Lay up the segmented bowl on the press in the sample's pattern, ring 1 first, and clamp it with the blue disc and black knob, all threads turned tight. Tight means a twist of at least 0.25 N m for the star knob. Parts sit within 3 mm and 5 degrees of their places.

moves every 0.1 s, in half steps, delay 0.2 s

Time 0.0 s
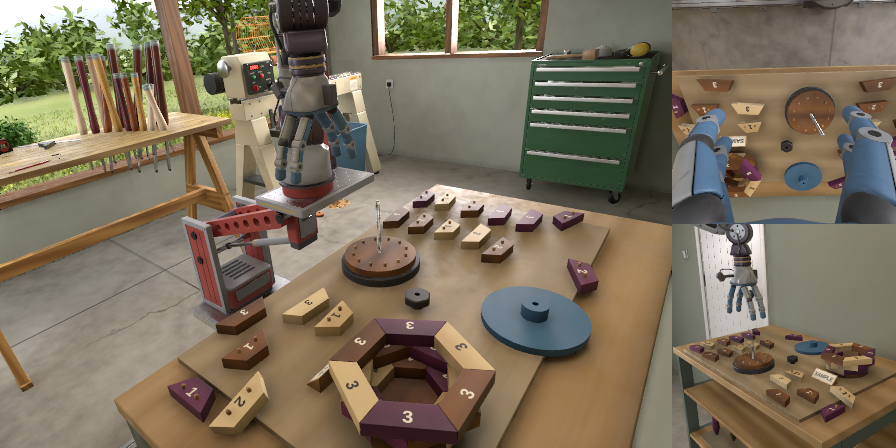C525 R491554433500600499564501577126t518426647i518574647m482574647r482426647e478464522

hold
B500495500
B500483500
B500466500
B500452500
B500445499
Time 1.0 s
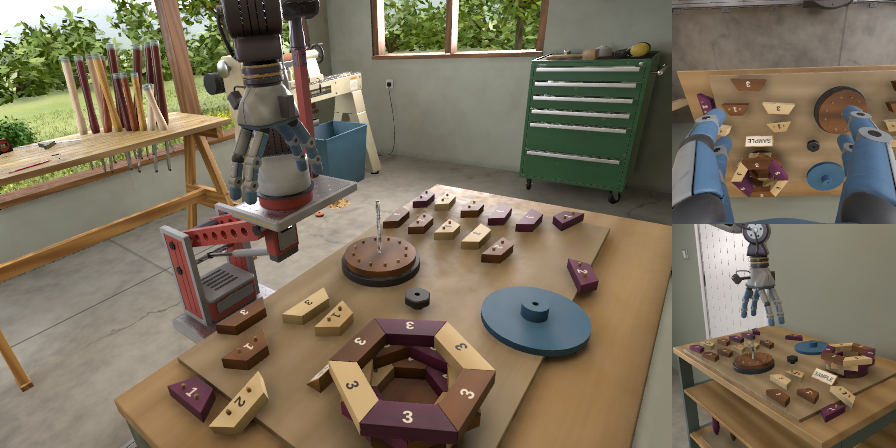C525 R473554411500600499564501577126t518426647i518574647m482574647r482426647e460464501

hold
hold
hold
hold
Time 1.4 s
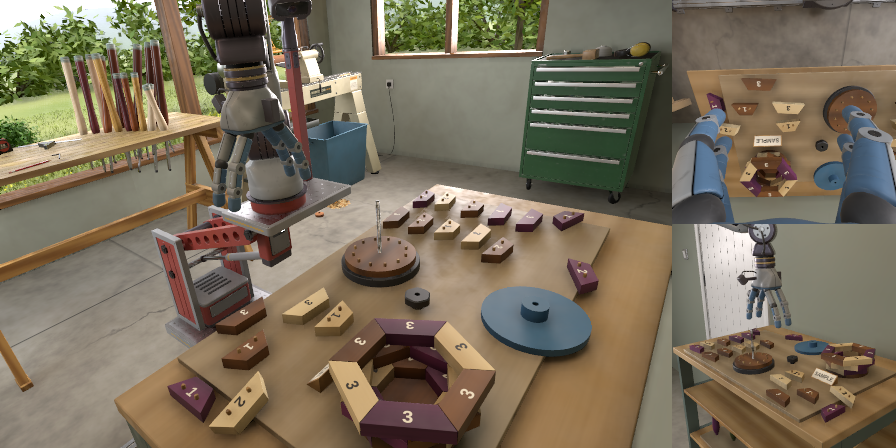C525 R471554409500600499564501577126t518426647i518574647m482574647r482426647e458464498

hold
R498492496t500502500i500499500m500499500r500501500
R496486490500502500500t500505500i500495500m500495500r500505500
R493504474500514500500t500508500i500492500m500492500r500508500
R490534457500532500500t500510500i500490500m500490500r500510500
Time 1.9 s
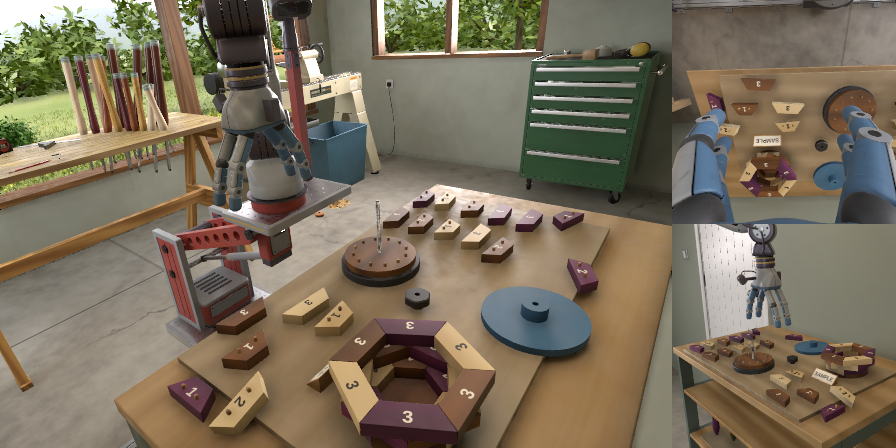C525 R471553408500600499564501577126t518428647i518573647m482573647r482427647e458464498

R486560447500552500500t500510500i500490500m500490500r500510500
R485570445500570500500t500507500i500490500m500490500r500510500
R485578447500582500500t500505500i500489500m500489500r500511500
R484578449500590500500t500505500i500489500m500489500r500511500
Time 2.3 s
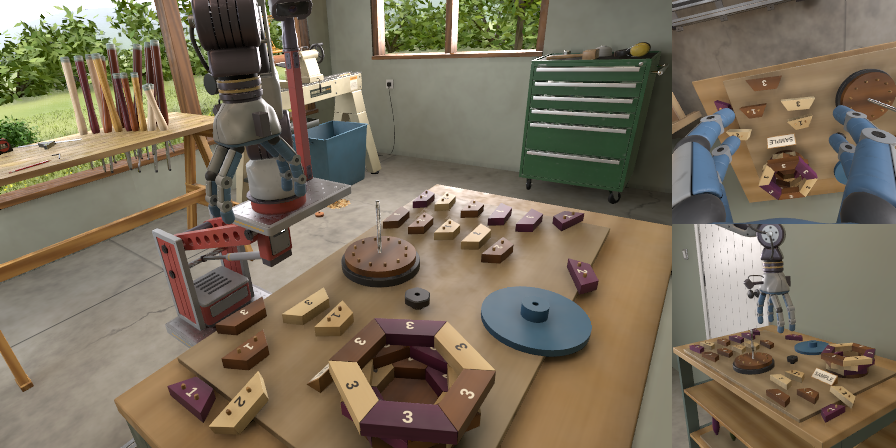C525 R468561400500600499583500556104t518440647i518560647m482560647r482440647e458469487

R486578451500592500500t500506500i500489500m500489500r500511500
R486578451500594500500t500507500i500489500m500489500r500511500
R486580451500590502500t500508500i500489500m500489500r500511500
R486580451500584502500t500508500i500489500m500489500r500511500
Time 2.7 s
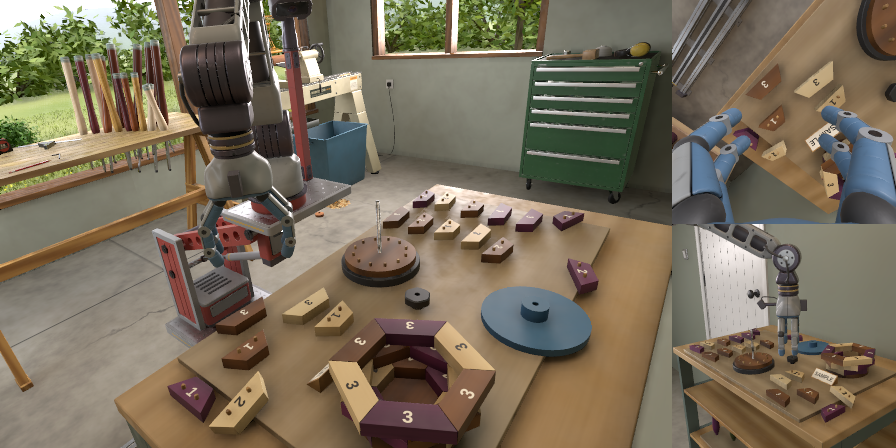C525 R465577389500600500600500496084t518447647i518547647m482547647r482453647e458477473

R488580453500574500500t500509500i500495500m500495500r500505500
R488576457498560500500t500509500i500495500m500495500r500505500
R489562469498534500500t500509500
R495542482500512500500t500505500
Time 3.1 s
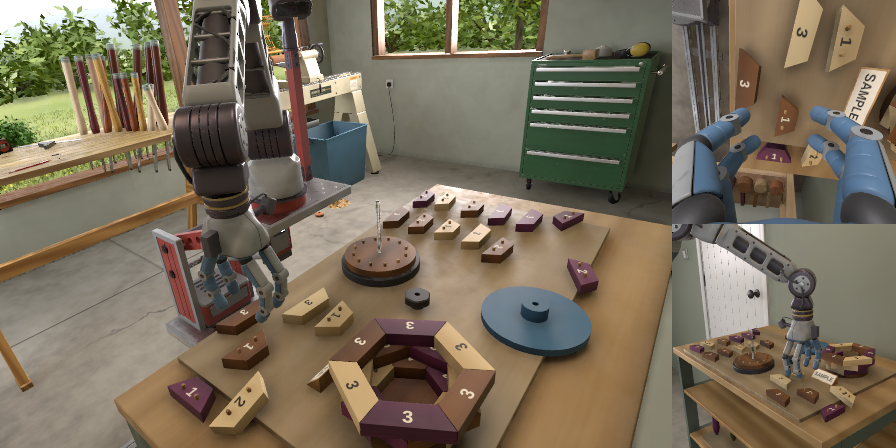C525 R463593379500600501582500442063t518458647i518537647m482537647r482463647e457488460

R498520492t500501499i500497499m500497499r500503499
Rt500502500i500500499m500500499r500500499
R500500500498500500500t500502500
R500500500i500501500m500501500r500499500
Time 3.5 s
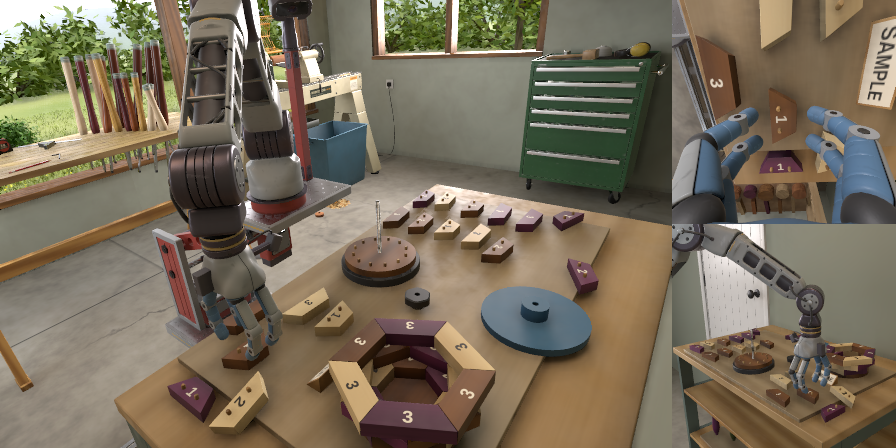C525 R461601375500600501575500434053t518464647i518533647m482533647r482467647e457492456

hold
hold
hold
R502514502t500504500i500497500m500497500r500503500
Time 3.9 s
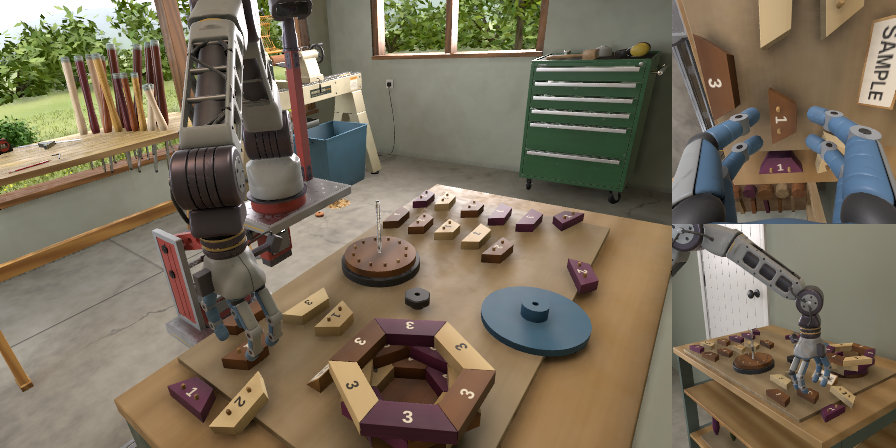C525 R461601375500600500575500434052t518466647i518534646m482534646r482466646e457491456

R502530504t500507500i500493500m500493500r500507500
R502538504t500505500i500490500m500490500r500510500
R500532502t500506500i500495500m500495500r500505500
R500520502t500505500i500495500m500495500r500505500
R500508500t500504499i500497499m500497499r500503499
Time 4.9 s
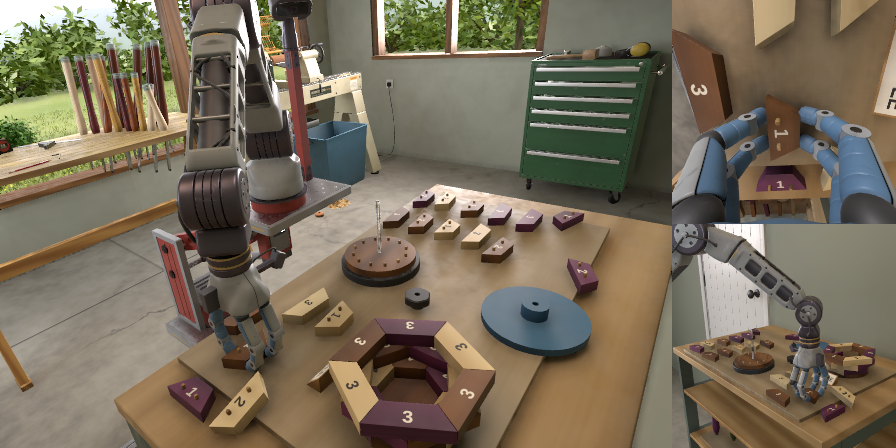C525 R462609376500600500575500434031t518476646i518524646m482524646r482476646e457494454

R506468504500494502500
R525454519500478500500
R544450534500458498500
R562452547502436498500
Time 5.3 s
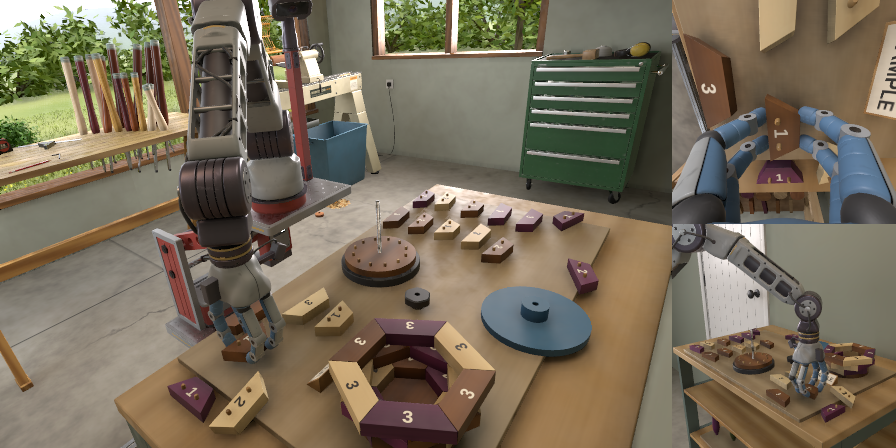C525 R464603378500600500580500439031t518476646i518523646m482524646r482476646e458491457

R570462553502420500500
R572470553502414500500
R568472551500412498500
R564478549502412498500
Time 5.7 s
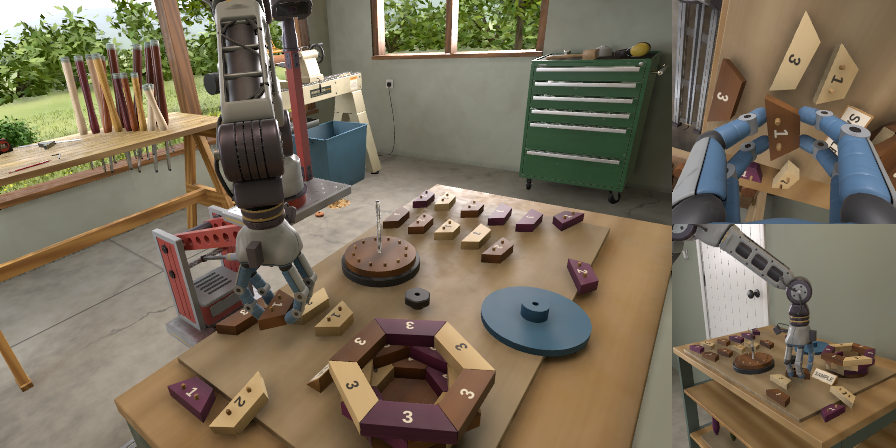C525 R478595388499600500599501488031t518476646i518523646m482524646r482476646e464483467

R562480549502414498500
R562484549502414498500
R562486551500412498500
R566488551500412498500
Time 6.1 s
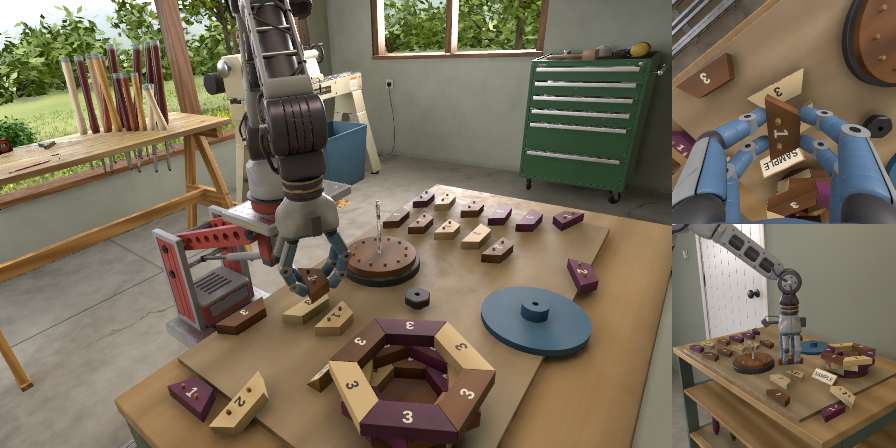C525 R491591398500600501588500548031t518476646i518523646m482524646r482476646e469478474

R567490555502414498500
R569496557502420498500
R565504559502430498500
R556514553500446498500
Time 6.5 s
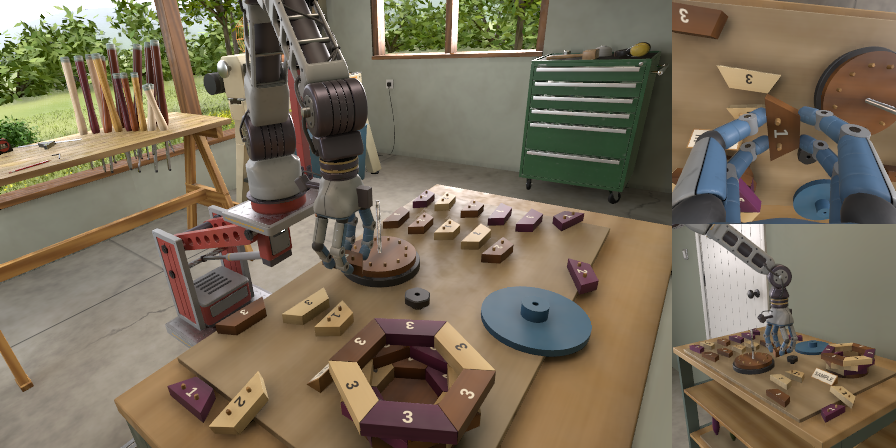C525 R505589410500600501544499590031t518476646i518523646m482524646r482476646e475475481

R542522544500464498500
R525526529502482500500
R511522517
R502514506
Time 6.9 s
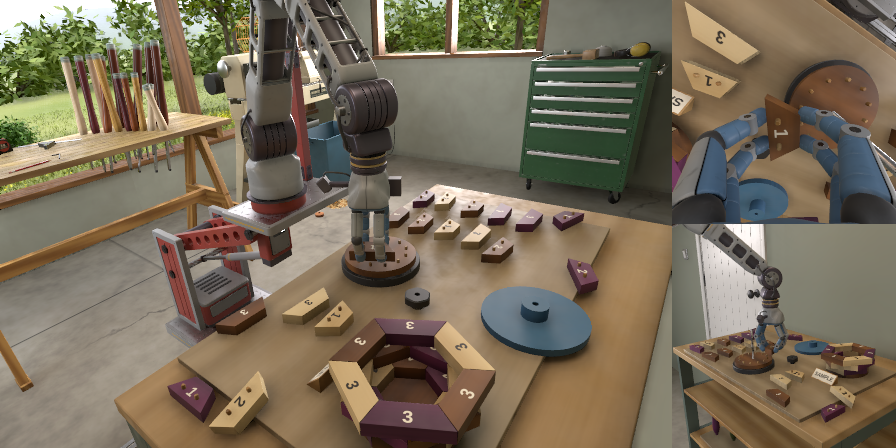C525 R514593419500600502516498599031t518476646i518523646m482524646r482476646e479474484

R500504502500500498500
hold
hold
hold
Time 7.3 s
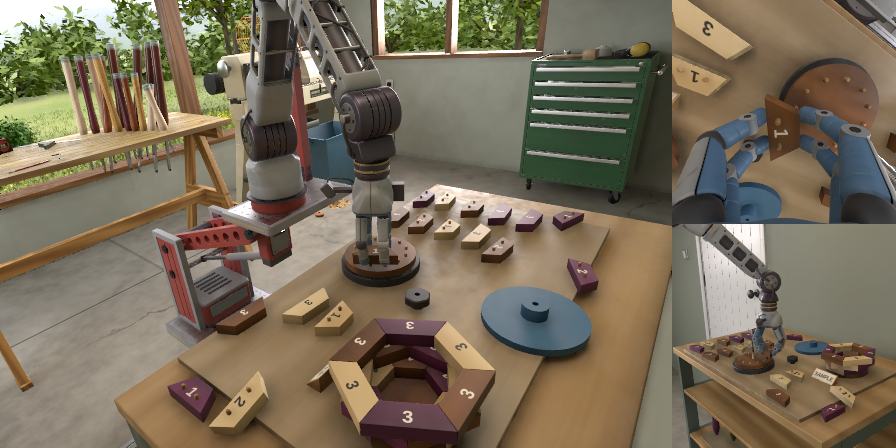C525 R514594420500600502516498599031t518476646i518523646m482524646r482476646e479474484

R501508512
R505516522
R505520522
R503518512
R500518506
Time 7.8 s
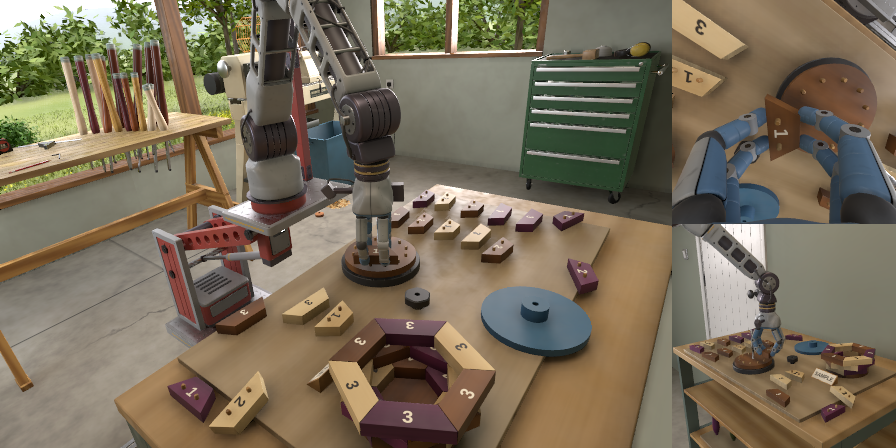C525 R515596422500600502516498599031t518476646i518523646m482524646r482476646e480474485

R500516502
R500514500
R500512500
R500508500
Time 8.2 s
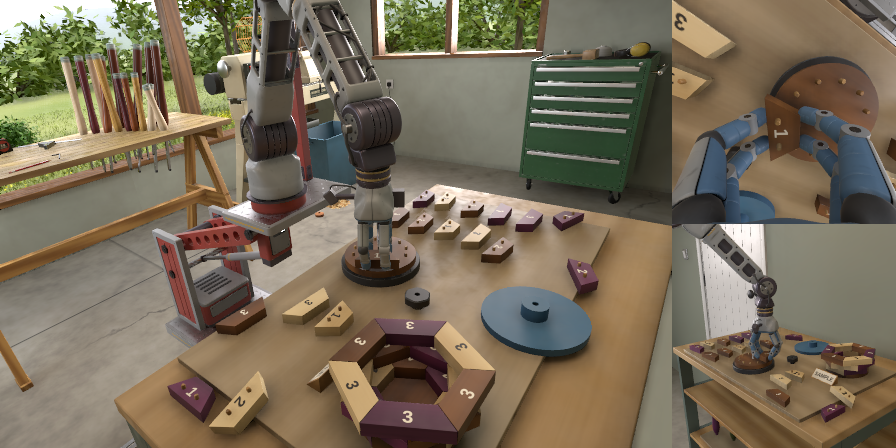C525 R515600423500600502516498599031t518476646i518523646m482524646r482476646e481475483

hold
hold
Rt500504499i500494498m500494498r500506498
R500502500t500499500i500499500m500499500r500500501
Ri500501500m500501500r500499500
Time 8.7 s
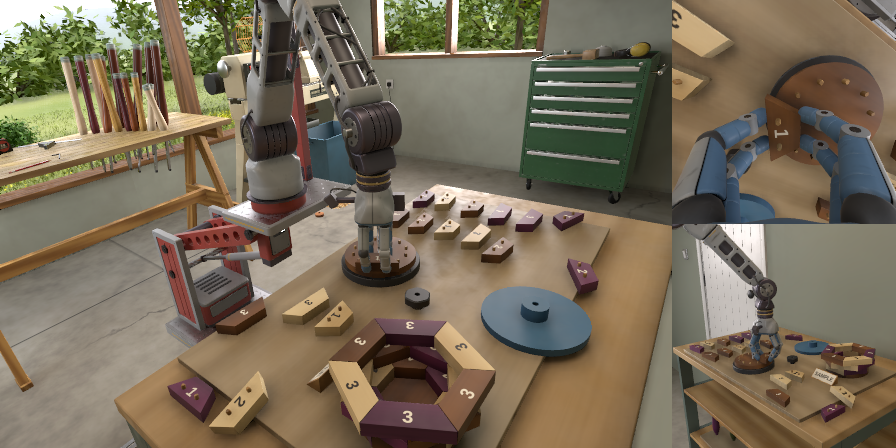C525 R515601423500600502516498599031t518476646i518524646m482524646r482476646e481475483

R500500500t500499500
Rt500499500i500501500m500501500r500499500
R500498500t500499500i500501500m500501500r500499500
R498488498t500495500i500505500m500505500r500495500
R496474496500504500500t500493500i500508500m500508500r500492500
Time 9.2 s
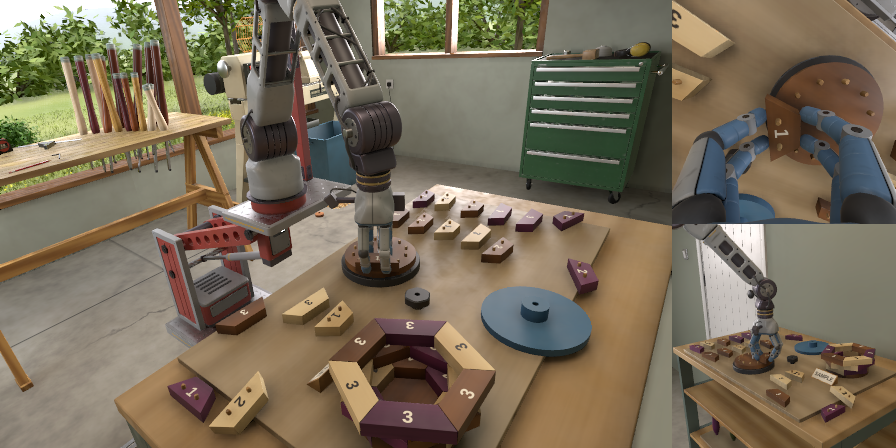C525 R515601423500600502516498599036t518474646i518526646m482526646r482474646e481475483

R483466479500518500500t500494500
R470464463500536502500t500496500
R450472448500558502500
R441480439500574502500
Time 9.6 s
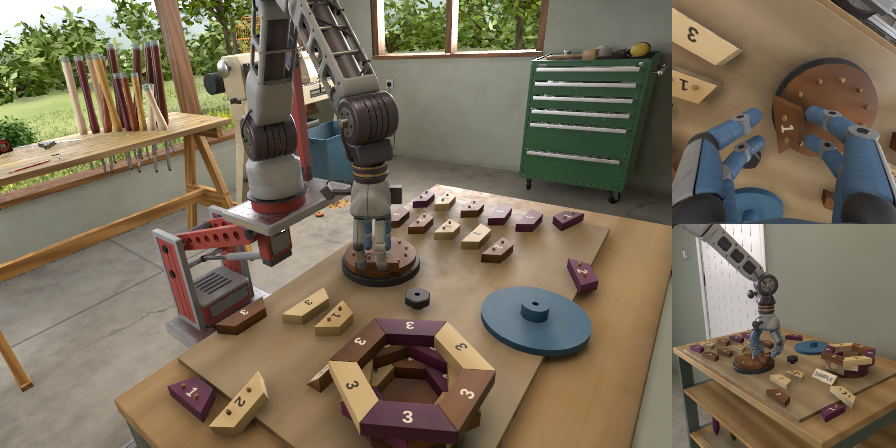C525 R512595419500600502529498596050t518467646i518533646m482533646r482467646e478474484

R437488437500586502500
R439492443500590502500
R440496447498590504500
R444500449498590504500
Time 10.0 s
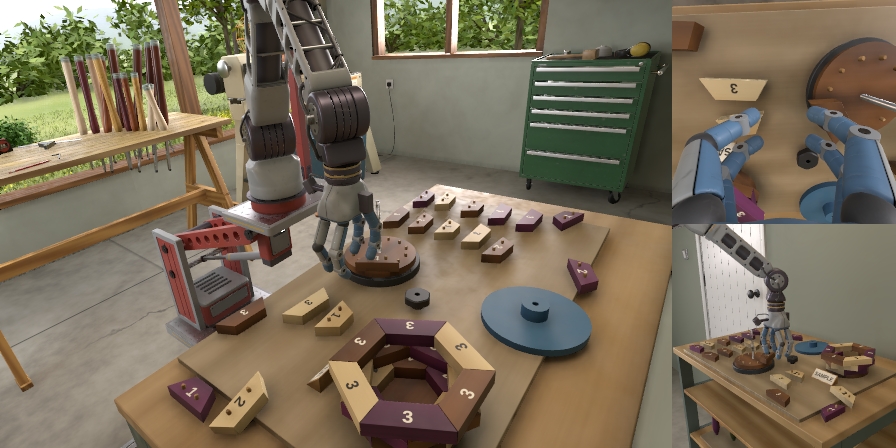C525 R499592407501600502577498564051t518466646i518534646m482534646r482467646e473475479

R448500451498592502500
R448500453500592502500
R450502454500592502500
R450504454500592502500
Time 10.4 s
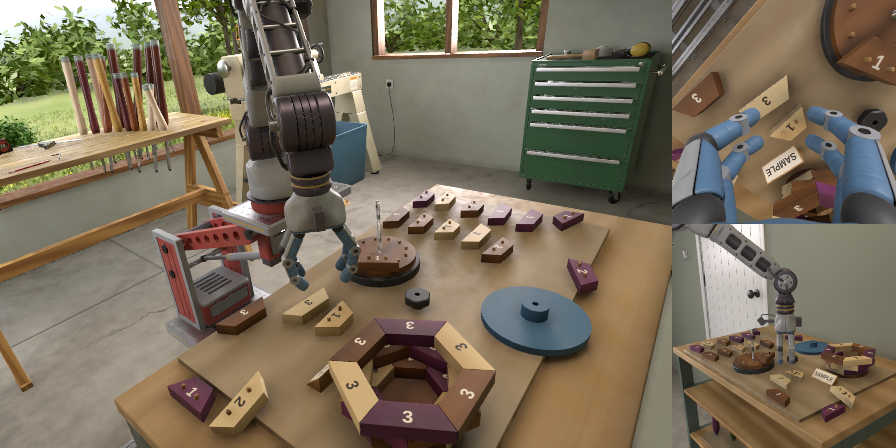C525 R488591397500600501600500504051t518466646i518534646m482534646r482466646e468478473

R450504456498592502500
R450504456498592502500
R450504456498592502500
R450506456500592502500
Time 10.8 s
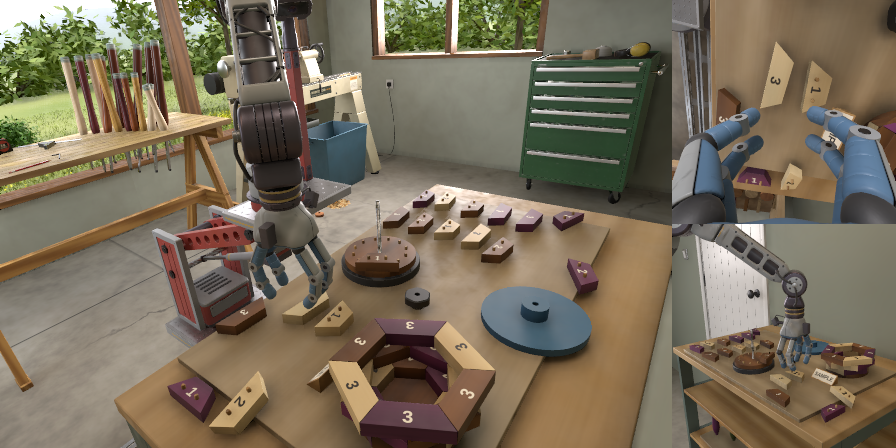C525 R477592388500600501581500442051t518466646i518534646m482534646r482466646e464482467

R448506453500592502500
R446508453498592502500
R444510451498590500500
R442512449498590500500
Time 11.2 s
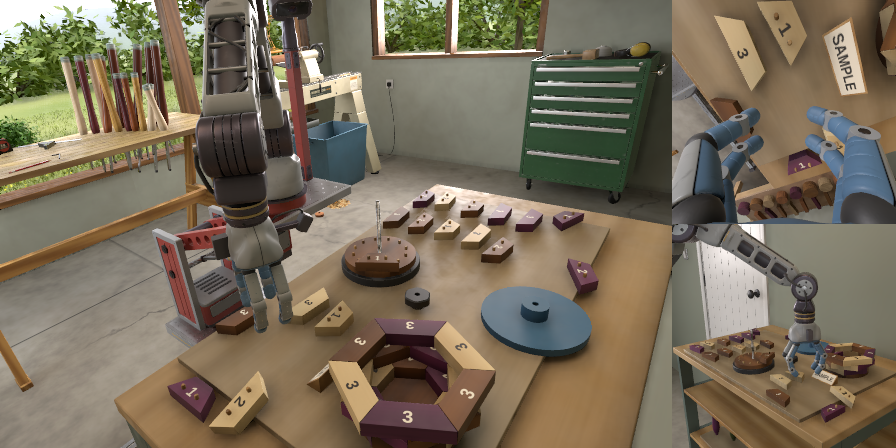C525 R466593378500600500528501404051t518466646i518534646m482534646r482466646e459487461

R437516443500592500500
R435518441500590502500
R435526441498580502500
R442532449498564502500
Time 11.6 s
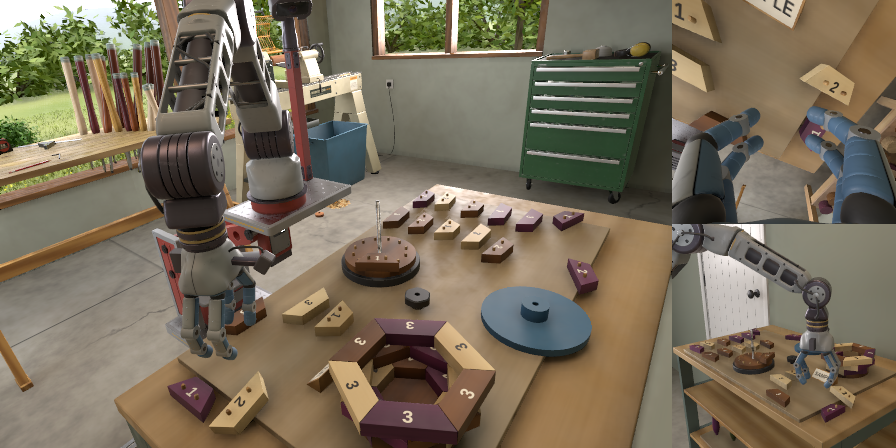C525 R453596367500600501464501407051t518466646i518534646m482534646r482466646e453496453

R460534466498538500500
R479532481
R494518492
R498508498
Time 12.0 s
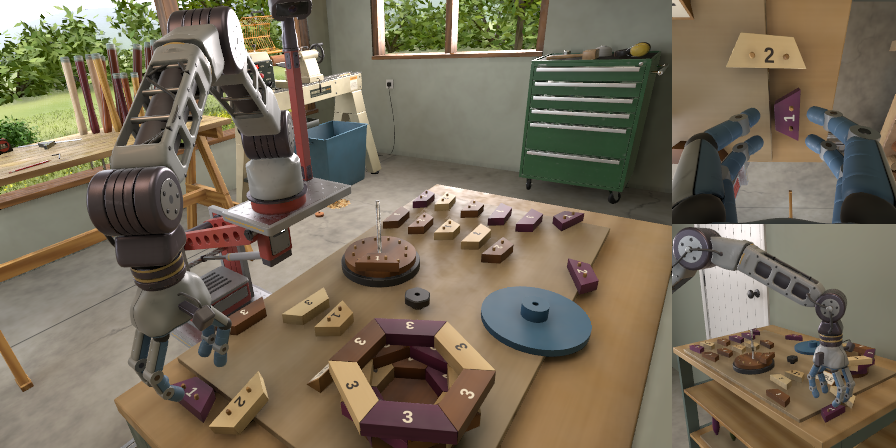C525 R444603359500600499438500422051t518466646i518534646m482534646r482466646e449504446

R500498502500500500500
hold
R500500500
hold
hold
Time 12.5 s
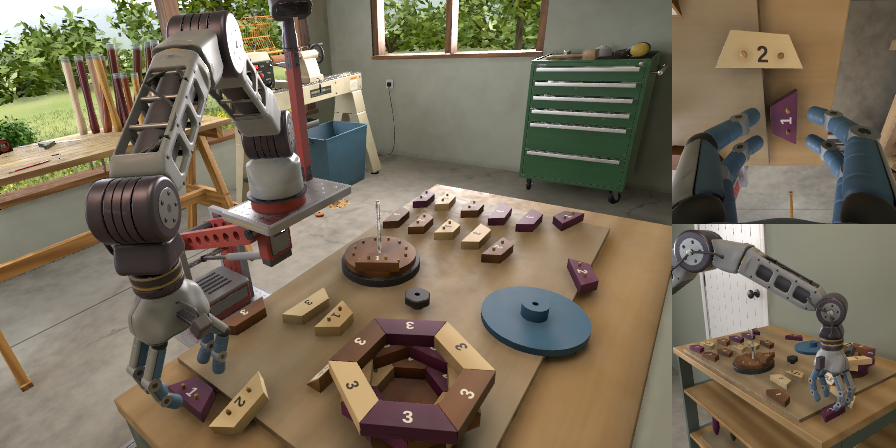C525 R444604359500600500438500422051t518466646i518534646m482534646r482466646e448505446

hold
R498510502t500503500i500497500m500497500r500503500
R496520502t500502500
R496526502t500505500i500492499m500492499r500508499
R496522500t500502500i500498500m500498500r500502500
R494514496t500503500i500497500m500497500r500503500
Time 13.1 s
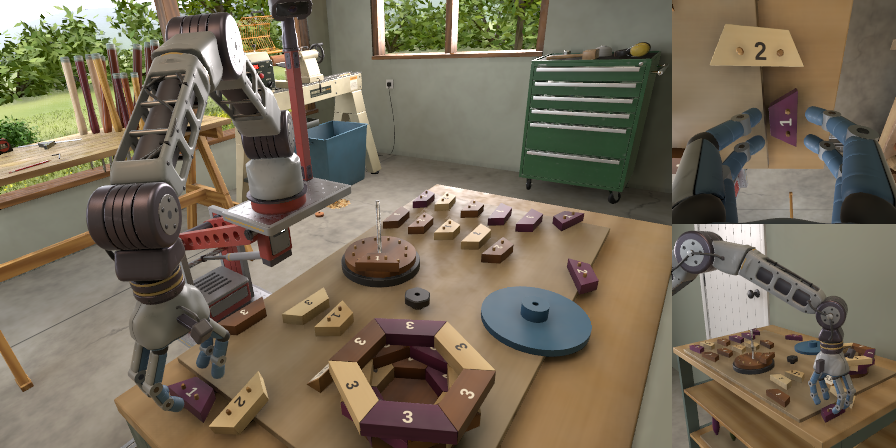C525 R444607359500600500438500422045t518469646i518530646m482530646r482470646e448506445

R490506490t500500501i500502501m500502501r500498501
R489500485
R489500485t500499500
R492510490
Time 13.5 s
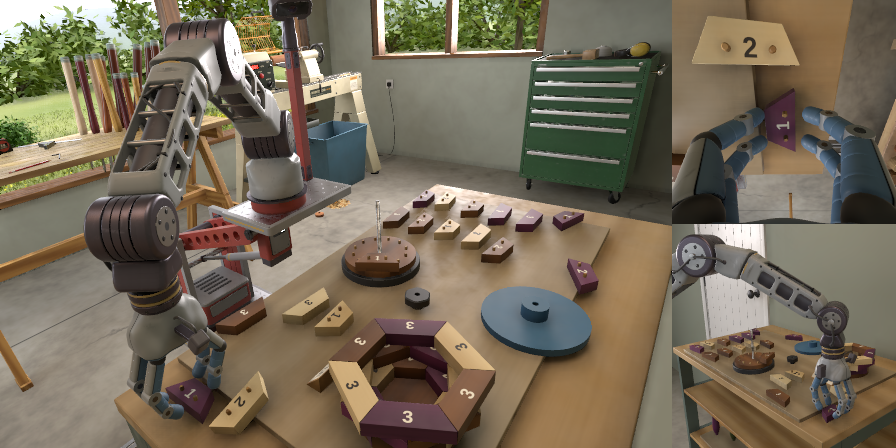C525 R442609357500600500438500422043t518470647i518529647m482529647r482471647e447508444

R498520496
R500516498
R500506500
hold
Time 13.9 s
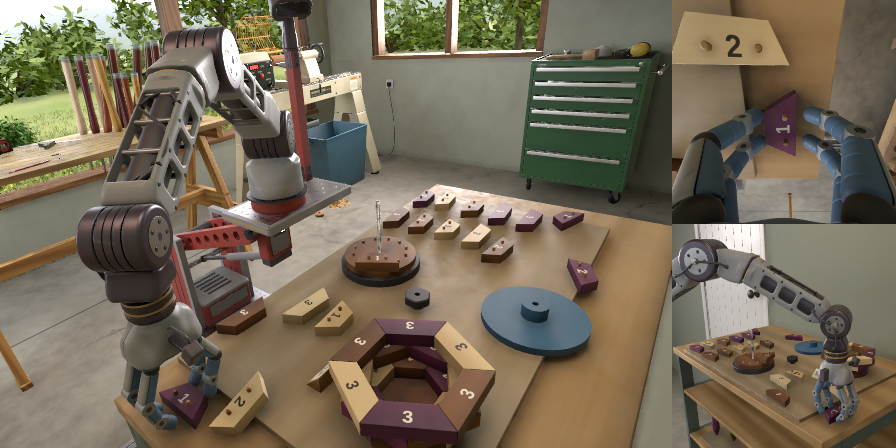C525 R441611356500600500438500422044t518470647i518530647m482530647r482470647e447511442

hold
Rt500502500i500498500m500498500r500502500
R500500500502500500500t500505500i500494500m500494500r500506500
hold
Rt500505500i500495500m500495500r500505500
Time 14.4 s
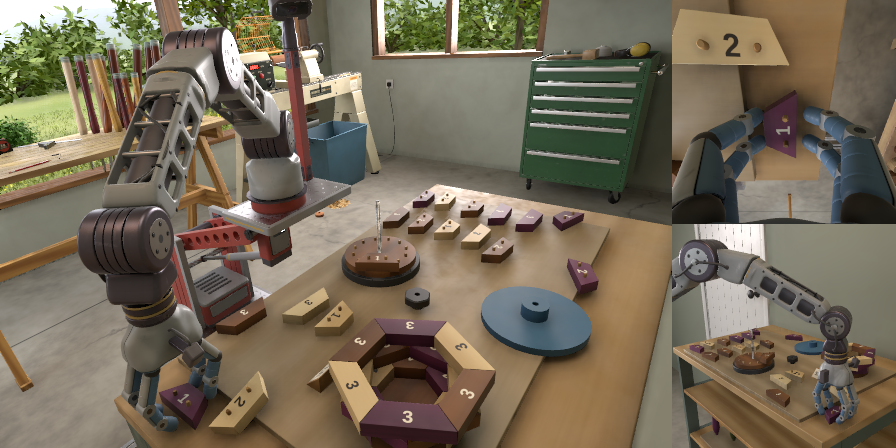C525 R441611356500600500438500422040t518472647i518528647m482528647r482472647e447511442

Rt500504499i500494498m500494498r500506498
Rt500507498i500490497m500490497r500511497
R502496500t500508498i500487496m500487496r500513496
R502484502
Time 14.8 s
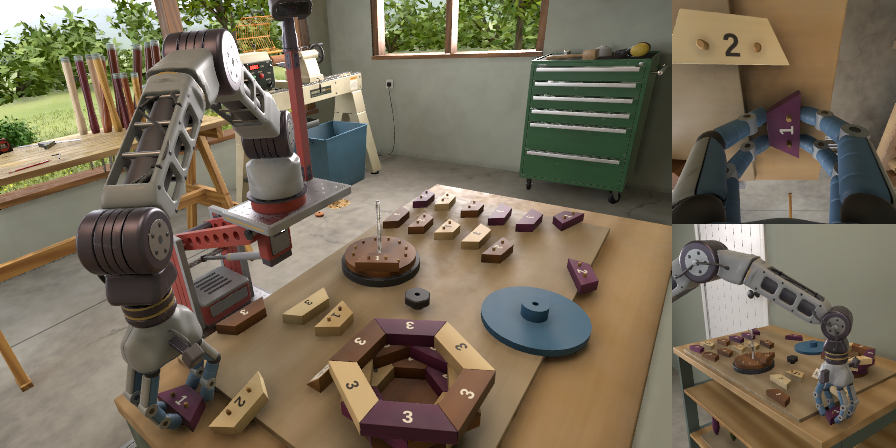C525 R441611356500600500438500422032t518476646i518524646m482524646r482476647e447511442

R506470506
R521458527500504500500t500507498i500489497m500489497
R542452552500508500500t500506498i500490497m500490497r500511497
R560452579500514500500i500491497r500510497
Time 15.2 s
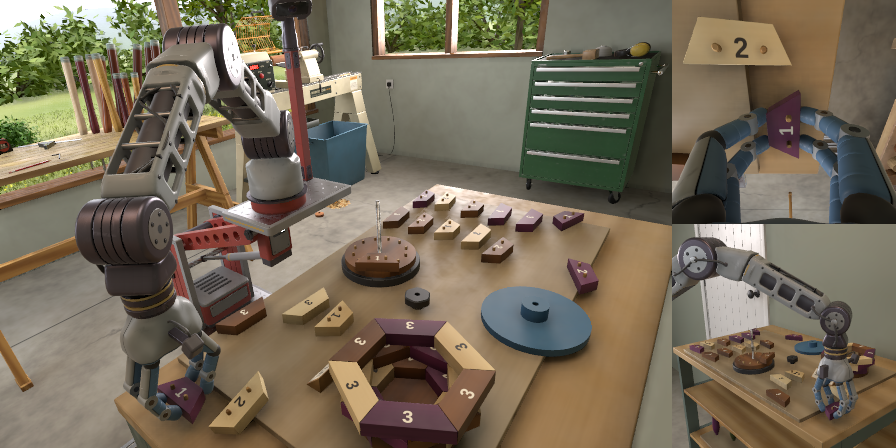C525 R443606358500600500437500422031t518476646i518523646m482524646r482476647e448507445

R574456596500518500500m500491497
R581462604500522500500
R581466606502524500500i500490497m500490497r500511497
R581470606502526500500t500507498i500489497m500489497r500512497
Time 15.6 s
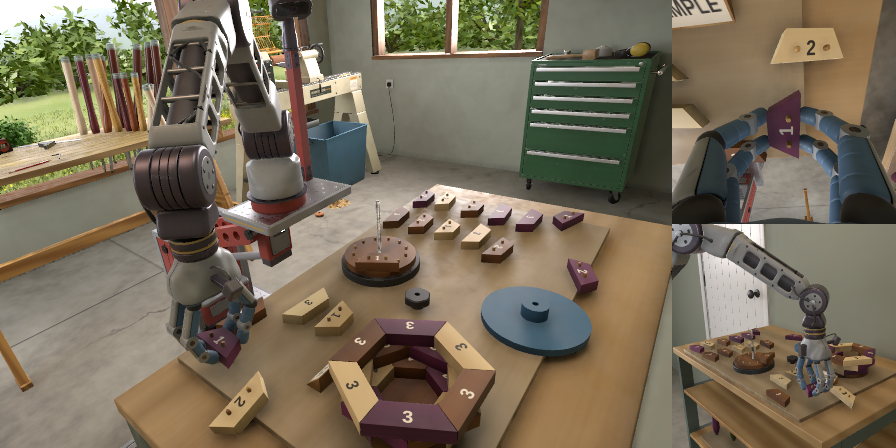C525 R457597377500600499428500431032t518476646i518524646m482524646r482476647e455489459

R581472606502526500500t500508498i500488497m500488497r500512496
R583476606502526498500
R583478606502526498500
R583482606502524500500
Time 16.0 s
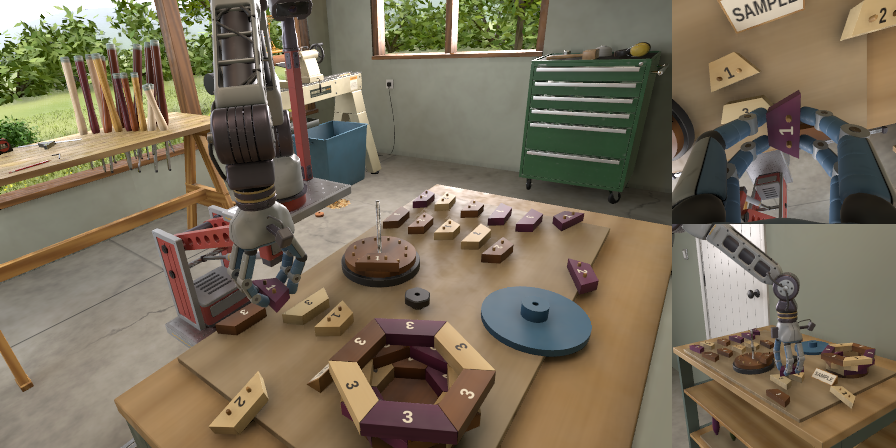C525 R474592399500600500416500445031t518476646i518524646m482524646r482476646e462476475

R583488604502522500500t500507498i500489497m500489497r500511497
R579496598500520498500
R572502588500516498500
R561512571502512500500
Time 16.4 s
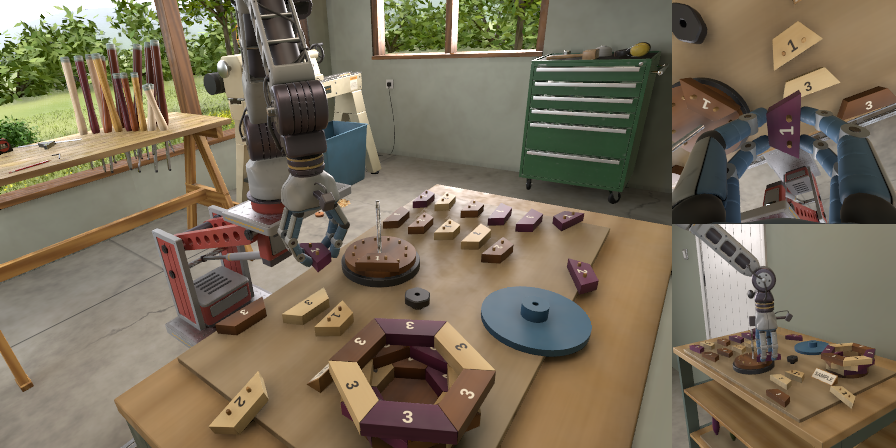C525 R492589420501600500409500459031t518476646i518524646m482524646r482476646e468469490

R548520552502508500500t500506498i500490497m500490497r500510497
R531524529
R517522515
hold
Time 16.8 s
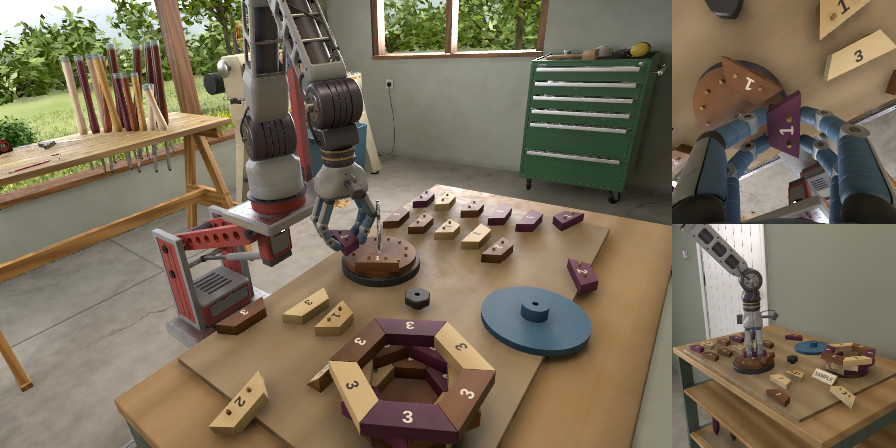C525 R502593432501600500406501465032t518476646i518524646m482524646r482476646e472467494

R502504500t500507498i500489497m500489497r500511497
Ri500488497m500488497r500512497
hold
hold
R502506500500500498500
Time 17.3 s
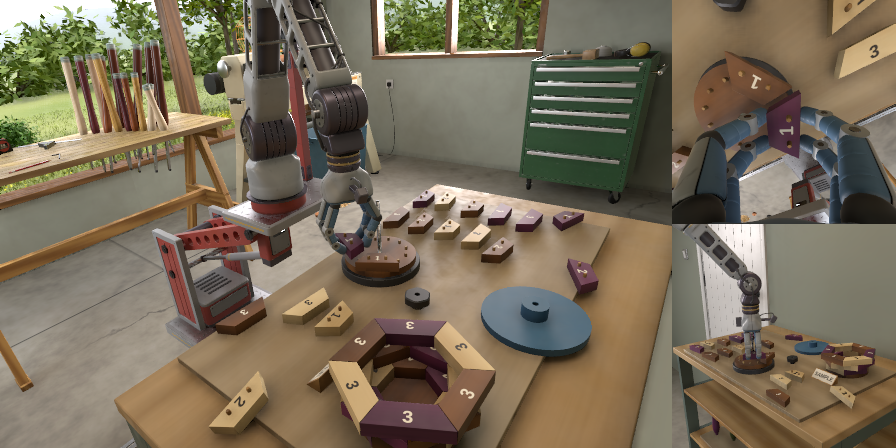C525 R503595432501600501406501465031t518476646i518523646m482523646r482476646e472468494

R506510502500500496500
R508514502502500496500i500490497m500490497r500511497
R506514502
R504516500
R502516502
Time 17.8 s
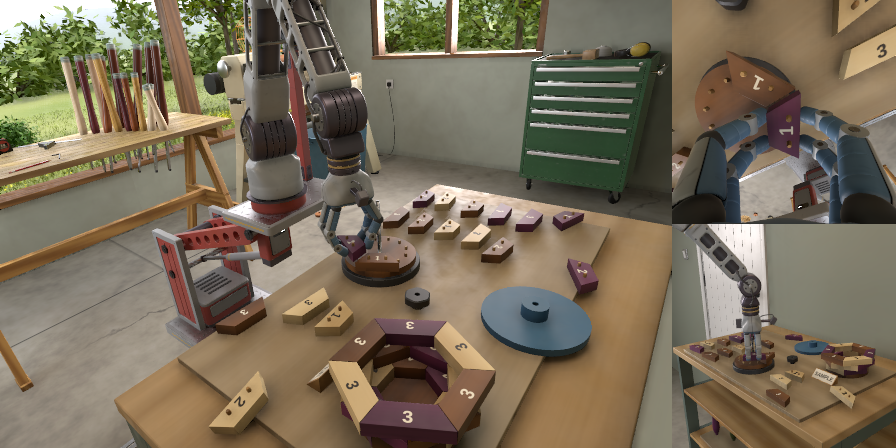C525 R504597432503600501406503465031t518476646i518523646m482524646r482476646e473469492

R500516500
R500512500
R500510500
R500510500
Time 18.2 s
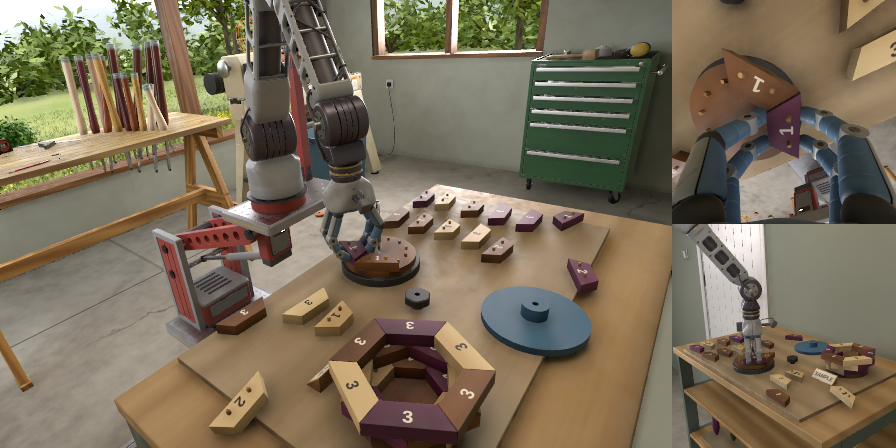C525 R505600433503600502406503465031t518476646i518523646m482524646r482476646e474470490

hold
hold
Rt500505499i500493498m500492498r500508498
R500500500t500502499i500497499m500497499r500503499
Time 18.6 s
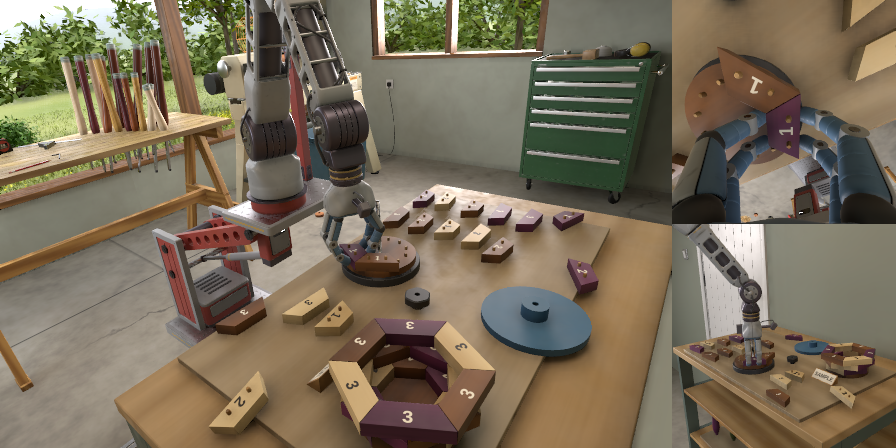C525 R505601433503600501406503465032t518475646i518524646m482524646r482476647e474470490

Rt500499500i500501500m500501500r500499500
hold
Rt500499500i500501500m500501500
R500498500t500499500i500501500m500501500r500499500
R500488500t500497500i500503500m500503500r500497500
R498476496t500494500i500507500m500507500r500493500
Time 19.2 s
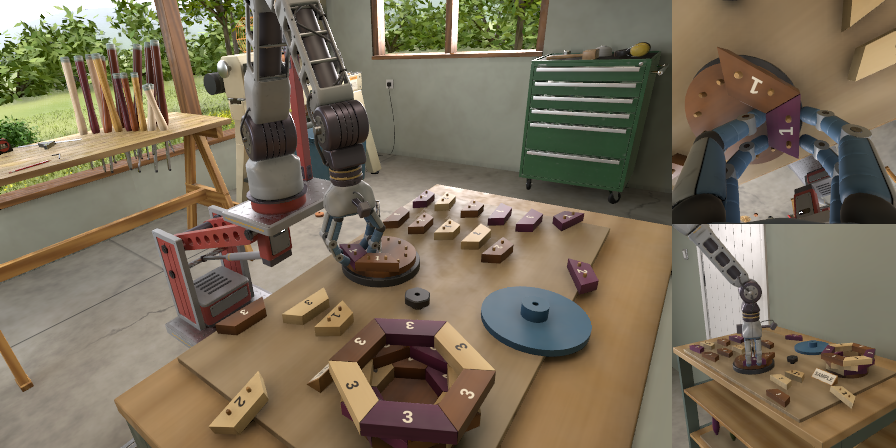C525 R505601433503600501406503465036t518474646i518525646m482525646r482474647e474470490

R491464484t500493500i500508500m500508500r500492500
R484458467500504500500r500495500
R479462439500522502500
R478474413500544502500r500499500
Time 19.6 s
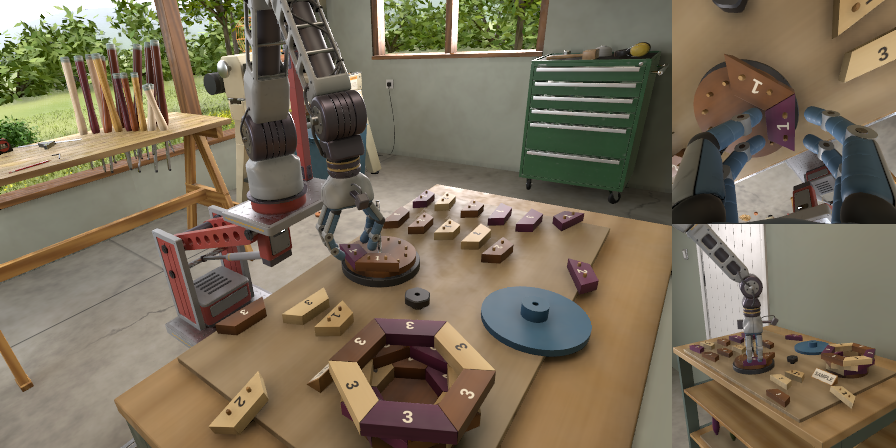C525 R503594429503600501406503466050t518467646i518533646m482533646r482467647e472469492

R481488401500566502500
R483498403500578504500
R487510405500582504500
R486520409500580504500
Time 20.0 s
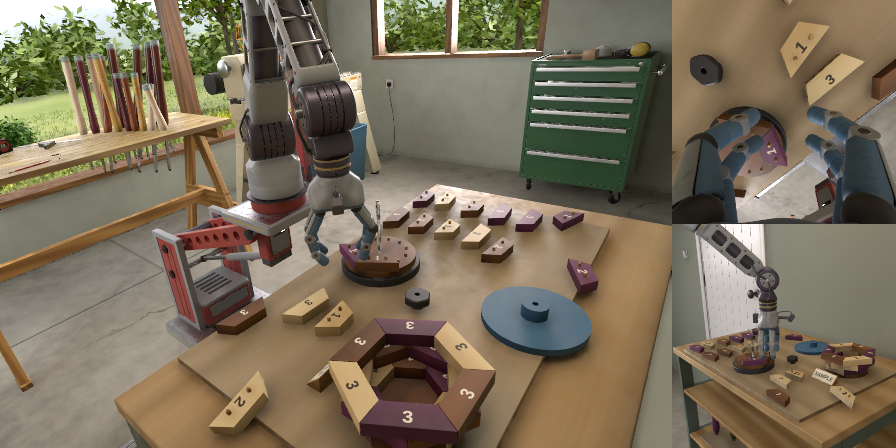C525 R499591411502600501400502508051t518466646i518534646m482534646r482466647e471473482

R490532419500566502500
R491542436500548502500
R494540462498526502500
R497532484
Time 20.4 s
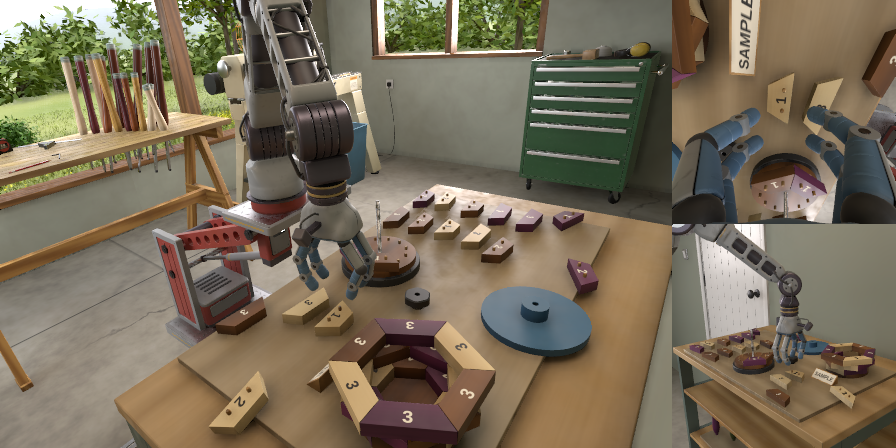C525 R496597394501600501415500553051t518466646i518534646m482534646r482466647e473483469

R500518496498502500500
hold
hold
hold
